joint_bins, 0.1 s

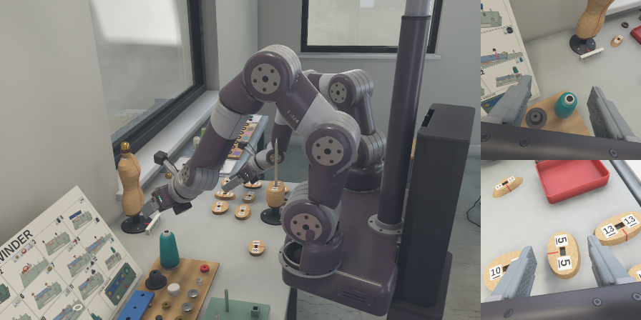R joints 21 19 67 76 -44 -36 -163, 537 -278 57, 76 14 -64, 18 -98 0, 67. L joints 10 -11 42 121 134 27 23, 461 182 225, 74 -21 -64, -29 -96 -3, 73. Torso joints 695. Base. Camera -178 877 756, 46 -79 -41, -87 -49 -3

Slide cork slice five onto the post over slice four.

126 137 128 120 131 128 126 182 128 128 128 128 128 128 128 199 128 128 128 128
